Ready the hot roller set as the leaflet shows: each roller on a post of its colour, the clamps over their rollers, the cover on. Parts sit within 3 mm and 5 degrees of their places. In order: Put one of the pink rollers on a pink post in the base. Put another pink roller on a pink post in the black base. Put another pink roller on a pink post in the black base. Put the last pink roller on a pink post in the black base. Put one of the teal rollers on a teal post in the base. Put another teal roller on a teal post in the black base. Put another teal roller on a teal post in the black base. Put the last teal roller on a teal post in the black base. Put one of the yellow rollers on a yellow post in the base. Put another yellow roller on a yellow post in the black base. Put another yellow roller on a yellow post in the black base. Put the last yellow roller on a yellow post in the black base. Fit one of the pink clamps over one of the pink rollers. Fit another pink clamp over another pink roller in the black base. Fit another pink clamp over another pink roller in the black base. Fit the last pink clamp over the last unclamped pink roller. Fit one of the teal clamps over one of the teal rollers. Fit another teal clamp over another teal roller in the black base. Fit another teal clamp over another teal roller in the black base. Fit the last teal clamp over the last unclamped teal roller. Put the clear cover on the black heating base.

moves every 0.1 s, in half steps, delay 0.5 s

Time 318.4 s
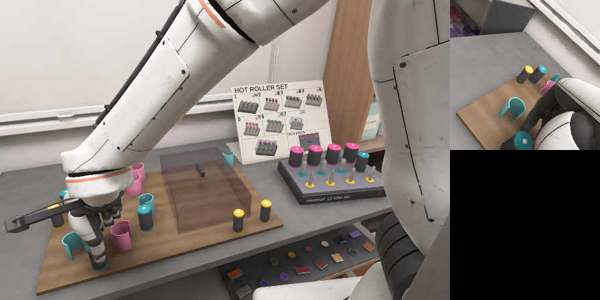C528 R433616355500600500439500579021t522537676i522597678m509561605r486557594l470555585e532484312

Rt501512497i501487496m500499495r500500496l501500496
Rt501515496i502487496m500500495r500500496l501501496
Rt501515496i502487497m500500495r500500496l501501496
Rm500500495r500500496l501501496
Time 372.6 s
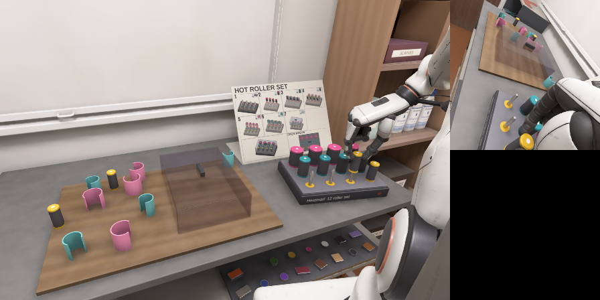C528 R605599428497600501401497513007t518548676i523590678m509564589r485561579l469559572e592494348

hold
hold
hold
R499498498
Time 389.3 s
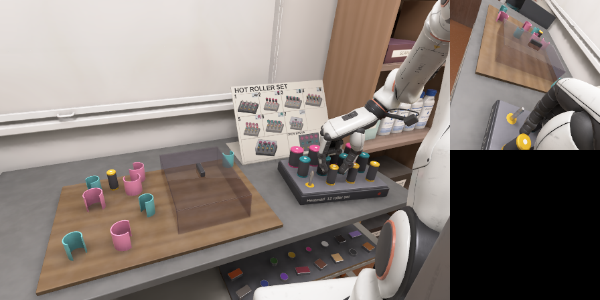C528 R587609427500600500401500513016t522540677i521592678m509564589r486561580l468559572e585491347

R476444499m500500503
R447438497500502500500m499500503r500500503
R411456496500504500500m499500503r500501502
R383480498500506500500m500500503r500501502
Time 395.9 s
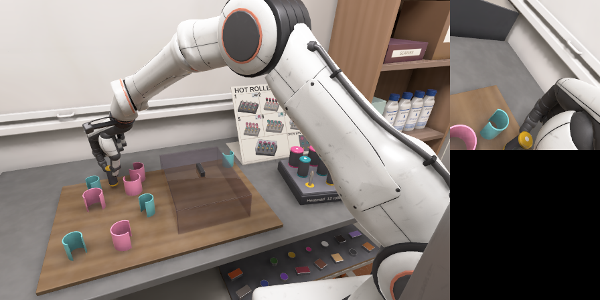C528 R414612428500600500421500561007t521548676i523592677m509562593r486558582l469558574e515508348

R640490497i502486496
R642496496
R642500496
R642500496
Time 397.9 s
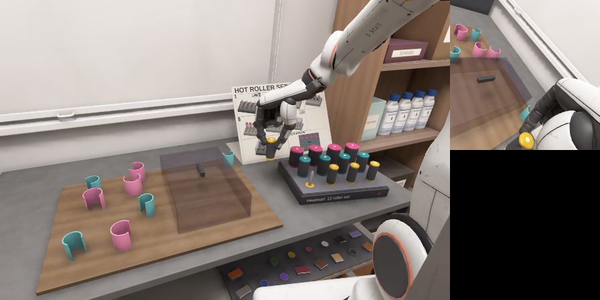C528 R541586424498600501421498561007t518549676i522591677m509564589r486562579l469559572e566478315

R510520498
hold
hold
hold
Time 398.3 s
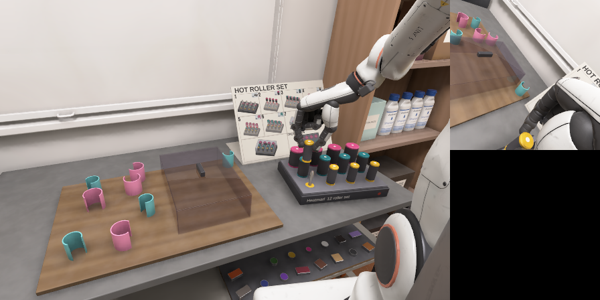C528 R567588423499600500421499561007t518549676i522591677m509564589r486562579l469559572e570479319

hold
hold
R499500498
hold
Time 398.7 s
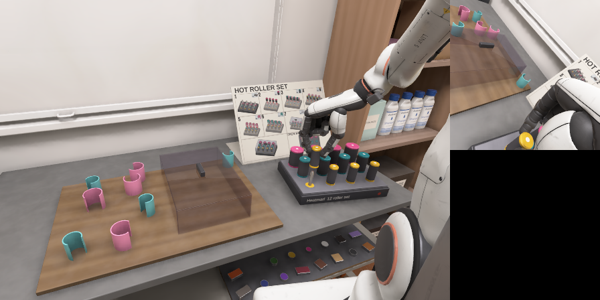C528 R571592423499600500421500561007t518549676i522591677m509564589r486562579l469559572e572479322

R499500498
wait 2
R502508495501500504500
R501516491502500510500
R502516493
R501510497
R499510498
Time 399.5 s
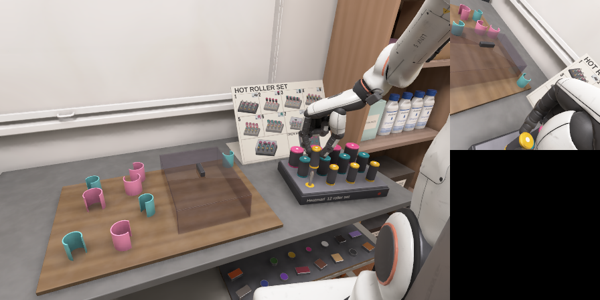C528 R570592423500600500421500561007t518549676i522591677m509564589r486562579l469559572e571479322

R499514498
R501524497
R501532497
R500540500t503513496
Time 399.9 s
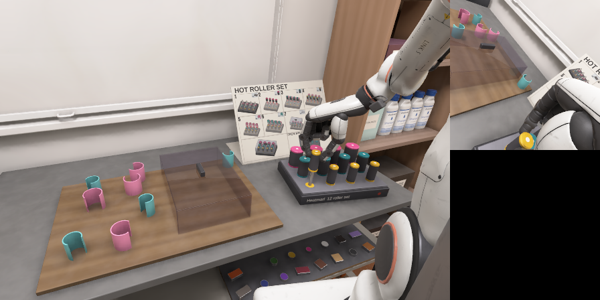C528 R570595422496600501421496561007t518549676i522591677m509564589r486562579l469559572e573480323

R500540500
R499534498
R501526497
R501512497
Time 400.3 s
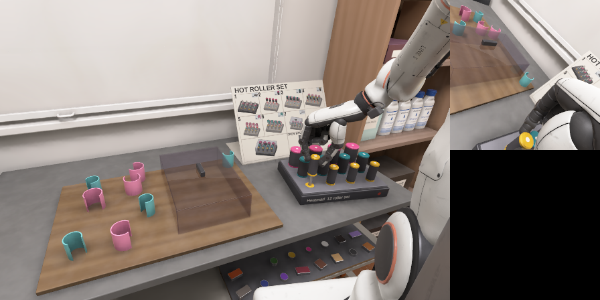C528 R570600422496600500421496561007t518549676i522591677m509564589r486562579l469559572e573480325

hold
R499500498
hold
hold
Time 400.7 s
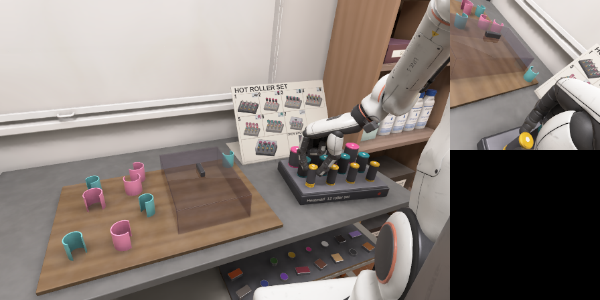C528 R570608423495600500421496561007t519549676i522591678m509564589r486562579l469559572e575482330

hold
Rt501506498i501494498
Rt500499500i500499500
Ri500501500
Rt500499500i500502500
Rt500499500i500502500
hold
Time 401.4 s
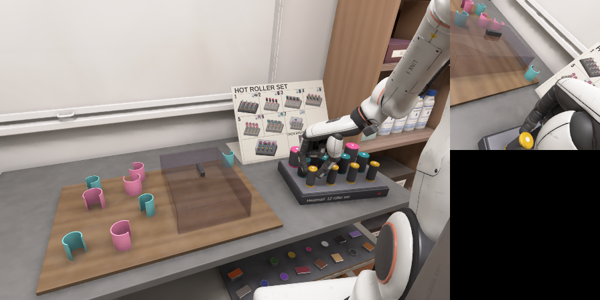C528 R570609422496600501421496561007t519549676i522591678m509564589r486562579l469559572e575482331

R499488498
R499470498t501499500m500500501r500500501l500500501
R487450499t501490500i499505500m500498507r500497504l501497504
R462436495499500498500t502484500i499512500m500497510r500498504l501496505
R427446490499498496500t501483500i499513500m500498511r500497509l502496506
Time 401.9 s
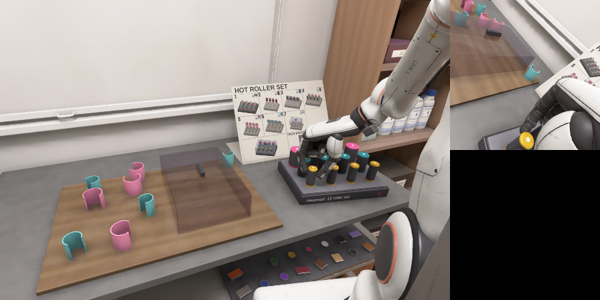C528 R570609422496600501421496561011t519546676i522593678m509564589r486562579l469559572e575482331

R391468484499494496500t501490500i500507500m500500507r500499506l501499507
R371490483499490496500m500501506l500501505
R367496483500488496500r500500503l500501504
R368498480501488497500
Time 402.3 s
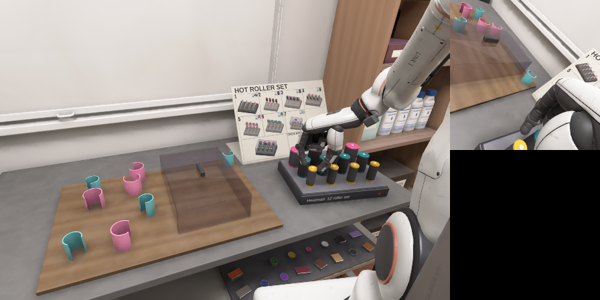C528 R568602422496600501421496561018t520540676i522597678m509562593r486559582l469557575e574481327

R369498482501488502500r500500503
R367498483501488504500r500500502
R367498483501486504500r500499502
R369498482501486504500
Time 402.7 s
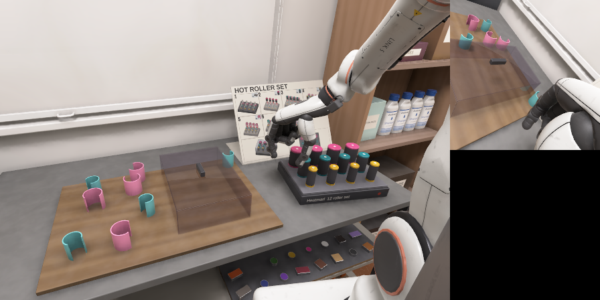C528 R544596419500600499418500557036t521527676i522607678m509562604r486558589l469555583e567478319

R367500483501488504500
R369500482501488504500
R369498482500486506500
R371498481500486506500
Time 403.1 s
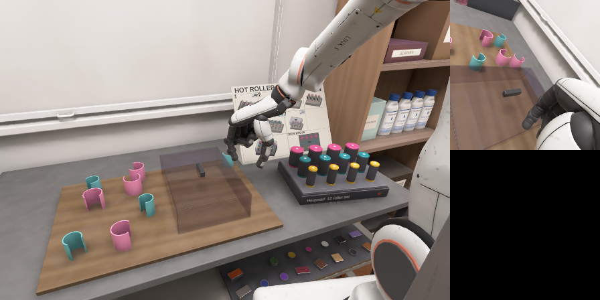C528 R515596416502600499413502549036t521527676i522607678m509562605r486558593l470555584e563478318

R369498482501488504500
R369498482501488504500
R367498483502488506500
R367500483500488504500
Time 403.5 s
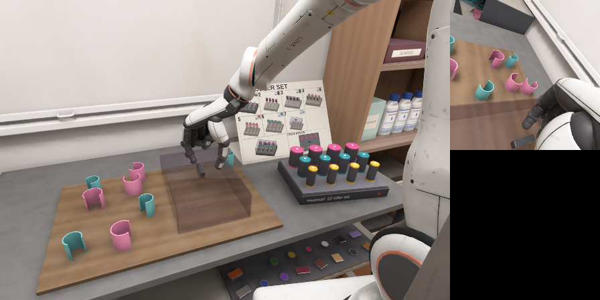C528 R486596413503600499408503540036t521527676i522607678m509562605r486557594l470555584e556480323

R369498482500486504500
R371500483502488506500
R374504485502490506500
R387516486501492504500
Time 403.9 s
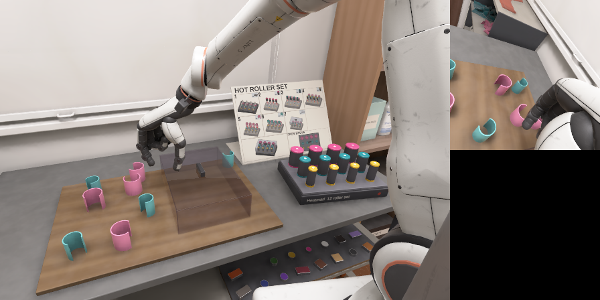C528 R457596409502600499405502531036t521527676i522607678m509562605r486557594l470555584e546483330

R410534488500494504500
R444542494
R476538499
R496524500
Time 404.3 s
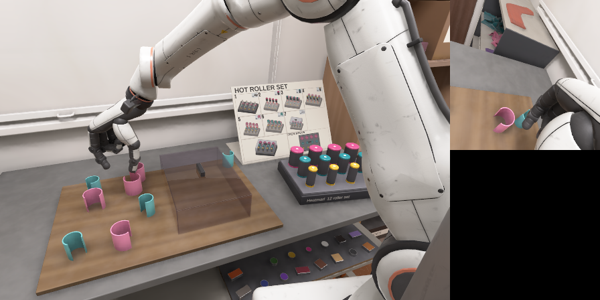C528 R428596406502600500402502522036t521527676i522607678m509562605r486557594l470555584e531491337

R503512501
hold
hold
hold
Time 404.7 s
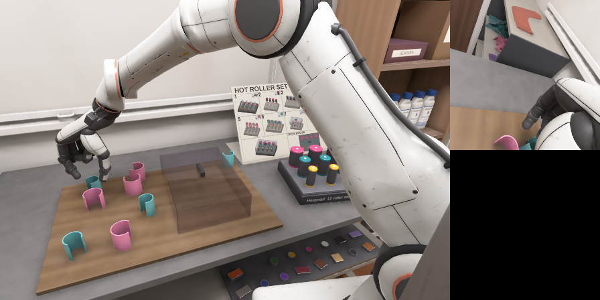C528 R410603404502600499402502518036t521527676i522607678m509562605r486557594l470555584e518501342

hold
hold
R504496499
hold
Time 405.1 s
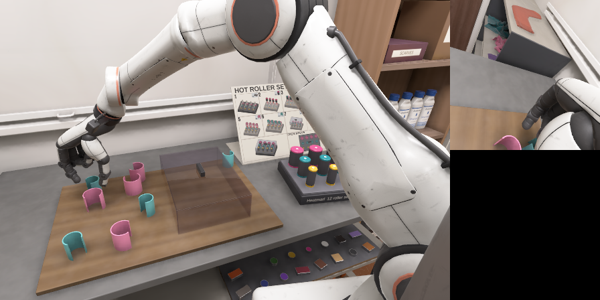C528 R410606404500600499402500518036t521527676i522607678m509562605r486557594l470555584e517502343

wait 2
R500516496
R498534494
R500542496
R501538497
R504530499
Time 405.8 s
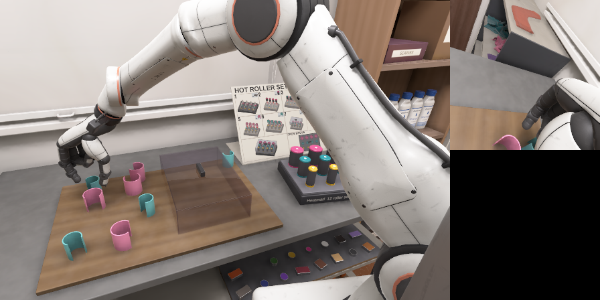C528 R410606404500600499402500518036t521527676i522607678m509562605r486557594l470555584e517502343

R504524499
R504514499
hold
hold
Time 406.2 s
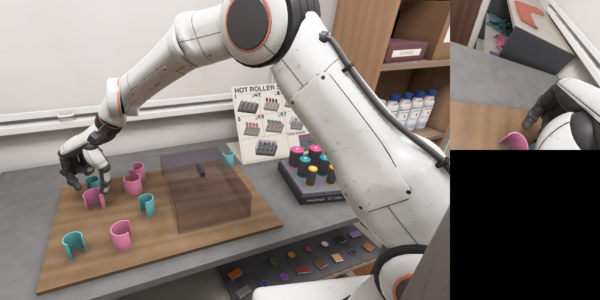C528 R410613403500600499402500518036t521527676i522607678m509562605r486557594l470555584e516504344

Rt501503500i500498500
Rt501505500i500496500
Rt500505500
Rt500504500i500496500
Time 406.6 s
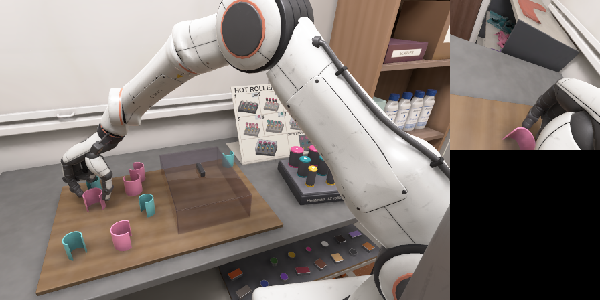C528 R410618403500600499402500518036t521527676i522607678m509562605r486557594l470555584e514506345

Rt500503500i500497500
Rt500499500i500501500
Rt500503500i500497500r500500499
Rt500508499i500492499m500500496r500500496l501501497
Rt501512498i501488498l501501496
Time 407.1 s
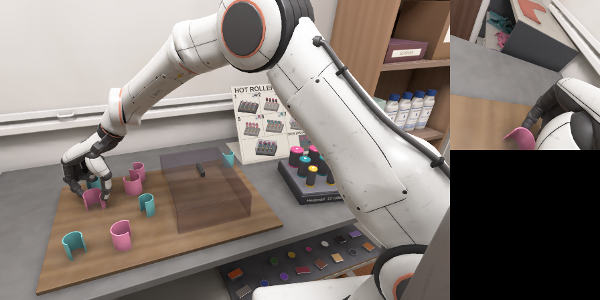C528 R410618403500600499402500518030t522531676i522603678m509562605r486557594l470555584e514506345

Rm500500495r500500496
Rt501513498i501488498m500500495r500500496l501501496
Rr499500496
Rm500500496r499501496l500501497
R502494499m500500496r500501496l500500497
R502478499m500500496r500501496l500501497
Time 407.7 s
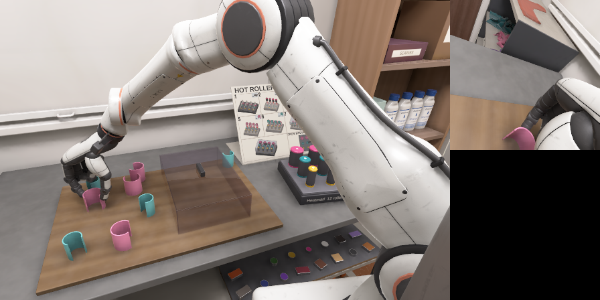C528 R410618403500600499402500518027t521534677i522601678m509562602r486557590l470556582e514506345

R501456497i502487498m500500496r500501496l500501497
R501426497
R506404500m500501497r499502498l500501498
R528390506
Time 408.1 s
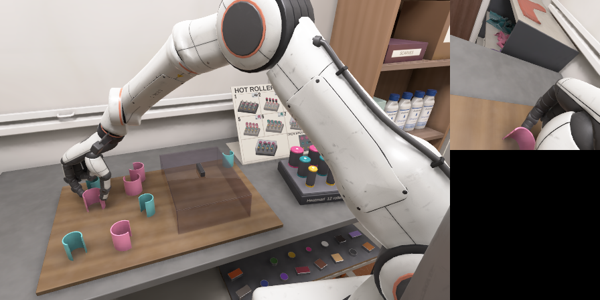C528 R410618403500600499402500518026t521534677i521601678m509562596r486557586l470557577e514506345

R557396514
R594428526m500501499r500502499
R621468535499502498500
R633490539
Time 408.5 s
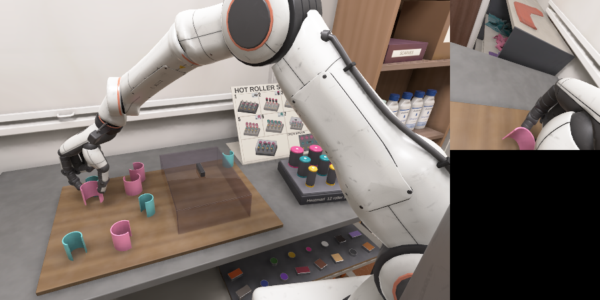C528 R410609403500600500402500518026t521534677i522601678m509562591r486558581l469559574e516503343

R635496538499502498500
R637500539
R635500538497502497500
R635500538497504497500
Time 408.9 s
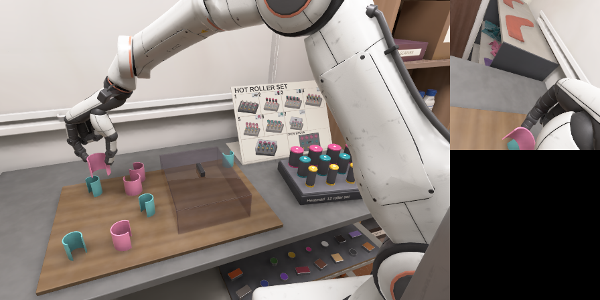C528 R421589407499600500402499518027t521534677i522601678m509564589r486560580l469559573e527494338

R637500539499504496500
R637500539
R637500539499502496500
R635500538499504496500
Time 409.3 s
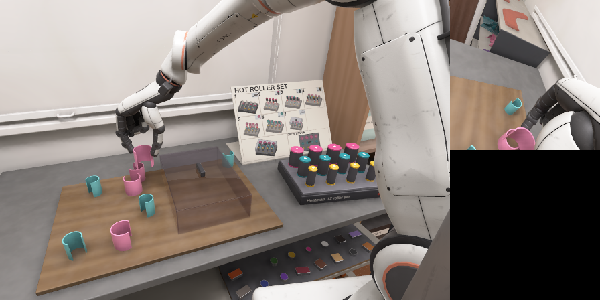C528 R450588415499600501402498520027t521534677i522601678m509564589r486561579l469559572e541487336

R639500538
R637500539499502496500
R637500539
R637502537499502496500
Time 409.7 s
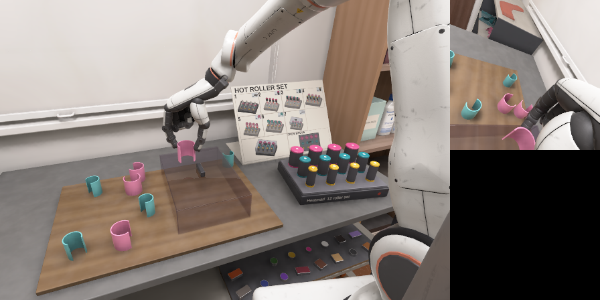C528 R479588423499600501402499522027t521534677i522601678m509564589r486561579l469559572e552484334

R637502537499504498500
R635500538499504498500
R635500538
R635502538499502496500
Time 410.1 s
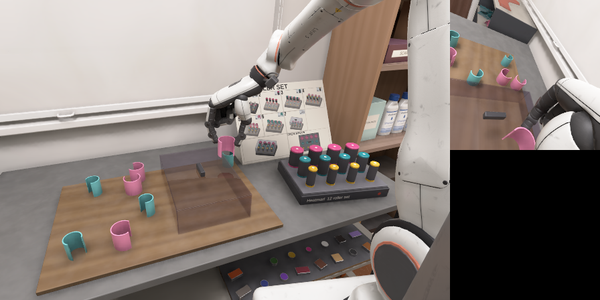C528 R508587432499600500403499524027t521534677i522601678m509564589r486561579l469559572e559483336

R637502539499504496500
R637502539
R634500536499502498500
R634500536499504498500
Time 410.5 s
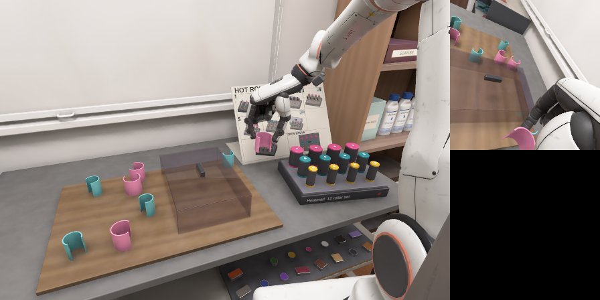C528 R537588440499600501404498526027t521534677i522601678m509564589r486561579l469559572e567485341

R632502537
R635502538
R630502536501502497500
R612506529
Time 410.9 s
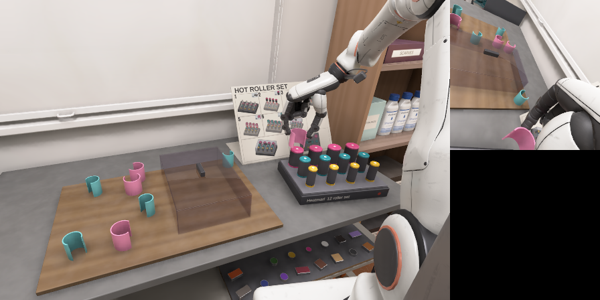C528 R566588449499600500404499528027t521534677i522601678m509564589r486561579l469559572e577491350

R591510525
R560518517
R531520507
R511512502
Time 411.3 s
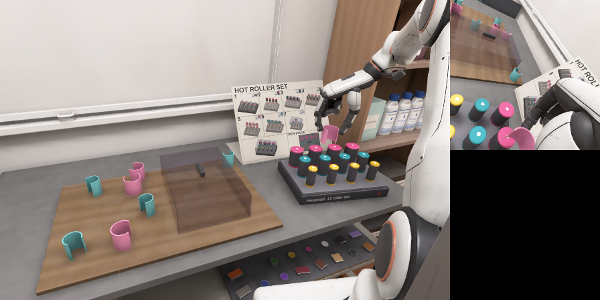C528 R595588457499600500405499530027t521534677i522601678m509564589r486561579l469559572e590502360

hold
hold
hold
hold
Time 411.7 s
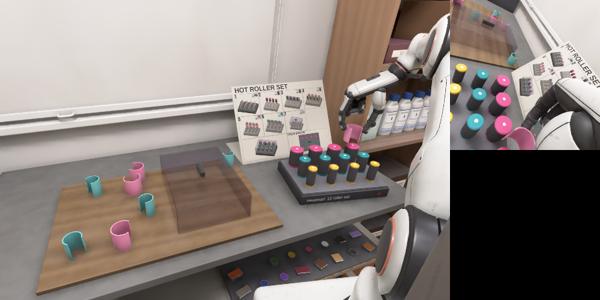C528 R616590463499600500405499531027t521534677i522601678m509564589r486561579l469559572e600515367

hold
R497498497
R494500496
hold
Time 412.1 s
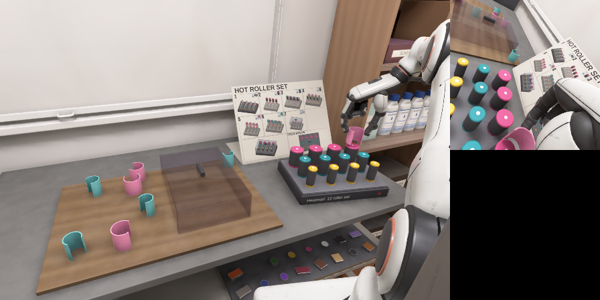C528 R617591463500600500405500531027t521534677i522601678m509564589r486561579l469559572e601517368

hold
hold
R501502497500502500500
R501508497
R501514497497502499500
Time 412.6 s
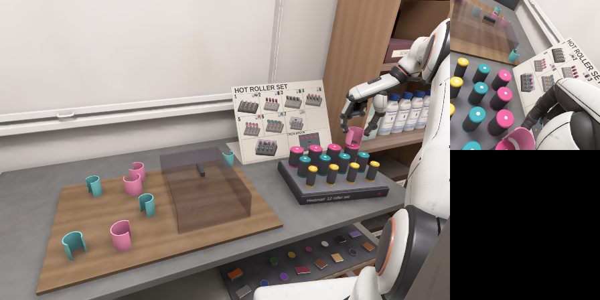C528 R617592463500600500405500531027t521534677i522601678m509564589r486561579l469559572e601516368

R499518498
R497524499
R499534496502500499500
R499550496
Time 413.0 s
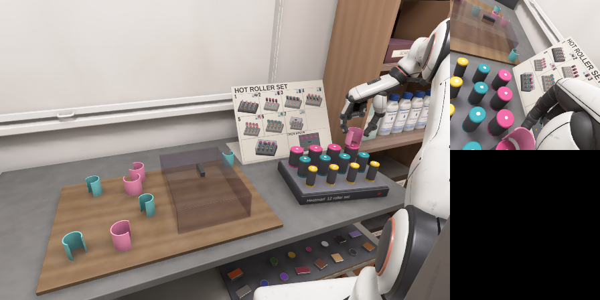C528 R617592463500600500405500532027t521534677i522601678m509564589r486561579l469559572e601516368

R499560498
R499550498
R499530496
R499510496
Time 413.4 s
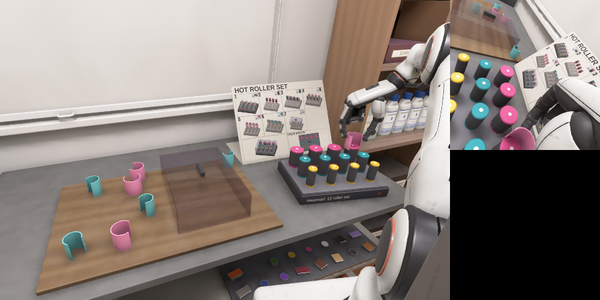C528 R617598463500600499405501532027t521534677i522601678m509564589r486561579l469559572e601518369

hold
hold
R499500498500500500500t500509498i501491498
Rt500503499i500497499
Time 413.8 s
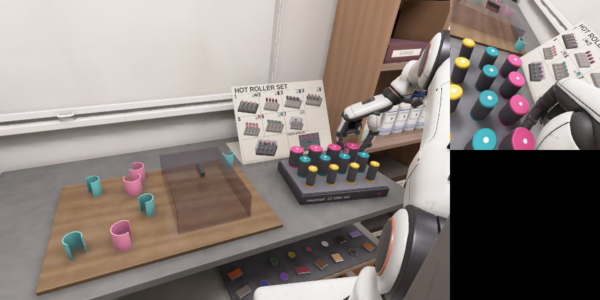C528 R617609463501600499405501532027t521534677i522601678m509564589r486561579l469559572e602520370

Rt500499500i500501500
R499500498t500499500i500501500
Rt500498500i500502500
Rt500498500i500502500
Rt500497500i500503500
Rt500496500i500502500m500499504r500499502l500499502
R499494498t500497500i500501500m500498507l500500503
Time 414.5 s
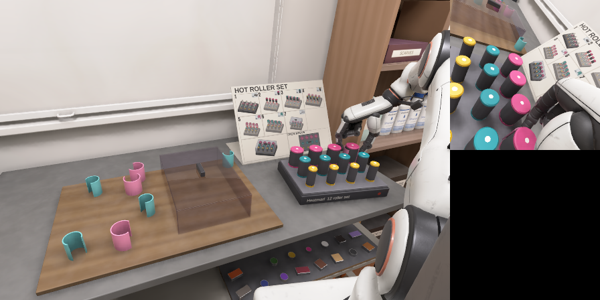C528 R617610463500600499405501532029t521533677i522602678m509564589r486561579l469559572e602520370

R499480498i500499500r500499502l500500503
R495460498t500498500i500501500m500499505r500499503l500499502
R476436494t500499500i500501500m500500506l502496505
R453428488m500500507r500498509l502497505
R415450479500498500500m500500506l500501504
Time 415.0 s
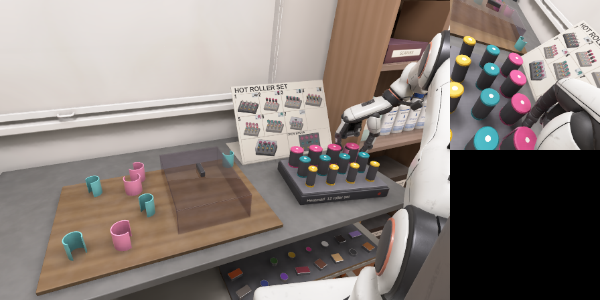C528 R617610463500600499405501532034t521529677i522605678m509564590r486561580l469559573e602520370

R384478472500496500500m500500504r500499506l500501504
R368494470500492500500r500500503
R368494470501492502500r500500502
R370496469499492503500m500500501l501499501
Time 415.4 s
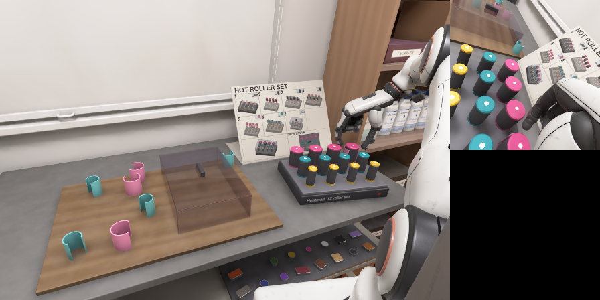C528 R615602462500600499405500532036t521527677i522606678m509562598r486559584l469557577e600517368

R370498469499492503500
R368498470501490502500l501499501
R368498470501490502500
R371498471501492502500
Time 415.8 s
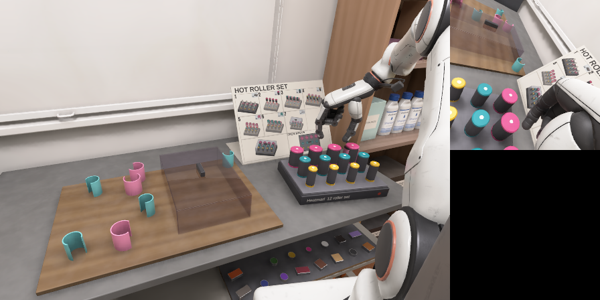C528 R592596458501600500404501529036t521527677i522606678m509562605r486557592l469557583e588503361

R371498471501492502500
R368496470501490502500
R371496471499490503500
R373498470499492503500
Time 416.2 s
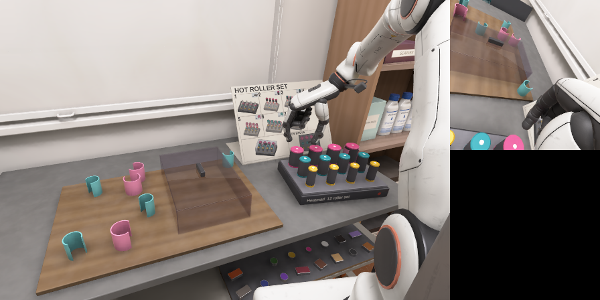C528 R563596452501600500403501523036t521527677i522606678m509562605r486557593l470556584e576495355

R371498471501492502500
R368498470501490504500
R371498471501490504500
R373498472501492504500
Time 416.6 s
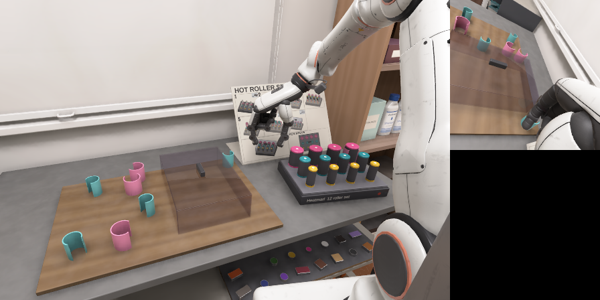C528 R534596446501600500401501516036t521527677i522606678m509562605r486557593l470555584e566491351

R371498473501492504500
R371498471501492502500
R369496471501492502500
R371498471501490504500
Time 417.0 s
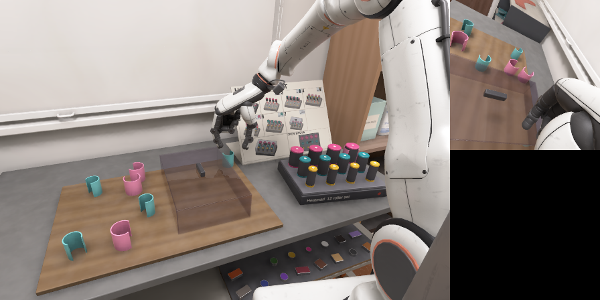C528 R506596439502600499400502509036t521527677i522606678m509562605r486557593l470555584e556490349

R373498472501492504500
R371502473501494504500
R378508472501494504500
R401524476
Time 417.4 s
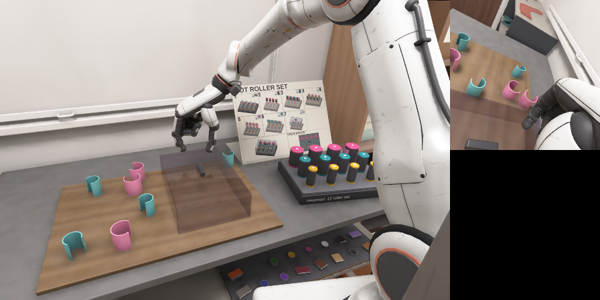C528 R477596433502600499400502503036t521527677i522606678m509562605r486557593l470555584e546493350

R427536483501498504500
R461540494
R487532499
R503518501
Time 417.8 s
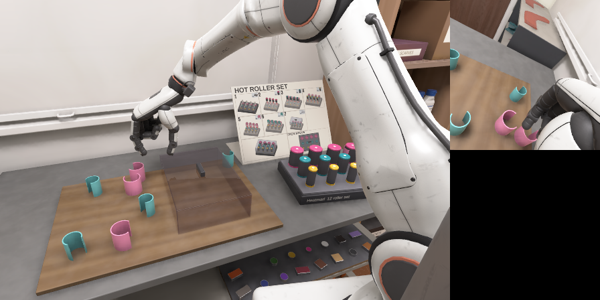C528 R448596427502600499400502497036t521527677i522606678m509562605r486557593l470555584e533499352

R504504500501500504500
hold
hold
hold
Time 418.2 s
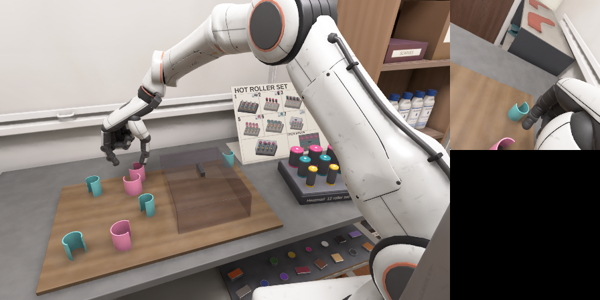C528 R431603424502600499400502494036t521527677i522606678m509562605r486557593l470555584e524506355

hold
R504498500
R506498500
hold
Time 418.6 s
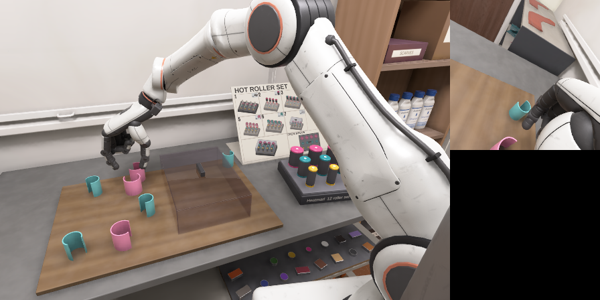C528 R431606424500600500400500494036t521527677i522606678m509562605r486557593l470555584e524507355

hold
hold
R501516497500506500500
R500534496500512500500
R500542496
